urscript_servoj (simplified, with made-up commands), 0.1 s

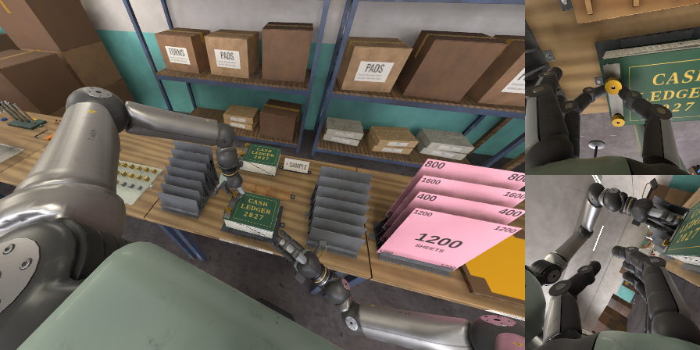R joints 46 30 -126 92 65 37 -143, 343 70 192, 14 90 41, 42 32 -85, 32, tips 0 -27 146, 23 9 146, 0 23 147, -23 23 147. L joints 98 53 -124 104 -63 -1 -133, 481 332 112, -1 0 -100, -3 -100 0, 14, tips 0 17 143, 23 -78 145, 0 -14 145, -23 -82 144. Torso joints 863. Base. Camera 124 34 747, 61 27 -75, 41 -91 0
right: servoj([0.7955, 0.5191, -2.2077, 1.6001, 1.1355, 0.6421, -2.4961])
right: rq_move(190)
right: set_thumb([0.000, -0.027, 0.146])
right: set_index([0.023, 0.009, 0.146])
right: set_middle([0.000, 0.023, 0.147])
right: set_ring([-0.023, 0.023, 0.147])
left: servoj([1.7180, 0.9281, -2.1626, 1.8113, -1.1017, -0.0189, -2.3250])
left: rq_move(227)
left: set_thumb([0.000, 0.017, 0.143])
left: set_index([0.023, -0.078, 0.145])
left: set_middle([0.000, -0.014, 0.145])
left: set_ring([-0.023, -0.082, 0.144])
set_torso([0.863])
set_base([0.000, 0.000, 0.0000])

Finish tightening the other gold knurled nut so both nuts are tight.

right: servoj([0.7946, 0.5187, -2.2059, 1.5973, 1.1359, 0.6430, -2.4929])
right: rq_move(191)
right: set_index([0.023, 0.008, 0.146])
right: set_middle([0.000, 0.023, 0.146])
left: servoj([1.7143, 0.9254, -2.1544, 1.7987, -1.0952, -0.0180, -2.3014])
left: rq_move(253)
left: set_thumb([0.000, 0.015, 0.142])
left: set_middle([0.000, -0.009, 0.143])
left: set_ring([-0.023, -0.081, 0.144])
